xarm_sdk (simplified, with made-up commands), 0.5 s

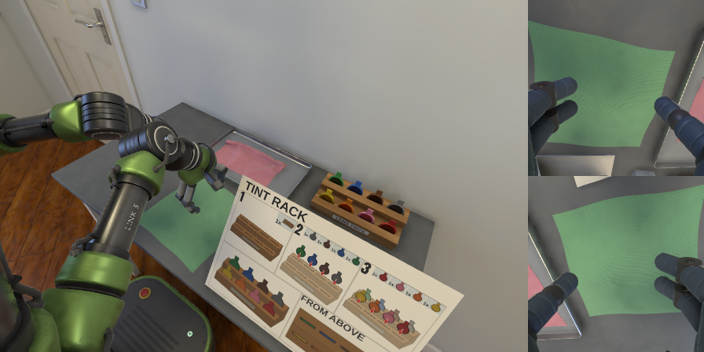R 335 -137 147, 13 -1 -99, -98 14 -13, 69, tips 0 -44 145, 12 43 147, -12 43 147. L 341 10 146, 13 -1 -99, 99 6 13, 70, tips 0 44 145, 12 -43 147, -12 -43 147. Base. Camera 50 -463 661, 60 35 -72, 56 -82 7
right.set_servo_cartesian([334.7, -137.5, 147.4, -172.7, 0.8, -98.3])
right.set_gripper_position(468)
right.move_thumb(0.0, -43.9, 145.5)
right.move_index(11.5, 42.7, 146.9)
right.move_middle(-11.5, 42.6, 146.6)
left.set_servo_cartesian([340.8, 10.1, 146.4, 172.6, 0.9, 93.3])
left.set_gripper_position(471)
left.move_thumb(0.0, 44.3, 145.4)
left.move_index(11.5, -42.6, 146.8)
left.move_middle(-11.5, -42.7, 146.8)
base.move(0.0, 0.0, 0.0)

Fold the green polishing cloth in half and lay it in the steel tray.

right.set_servo_cartesian([326.4, -138.3, 54.8, -179.6, 0.0, -99.4])
right.move_thumb(0.0, -43.8, 145.4)
right.move_index(11.5, 43.4, 147.3)
right.move_middle(-11.5, 42.8, 146.7)
left.set_servo_cartesian([334.0, 12.4, 54.8, 179.7, 0.1, 92.6])
left.set_gripper_position(468)
left.move_thumb(0.0, 43.4, 145.2)
left.move_index(11.5, -42.9, 146.7)
left.move_middle(-11.5, -42.4, 146.8)
base.move(0.0, -0.1, 0.0)
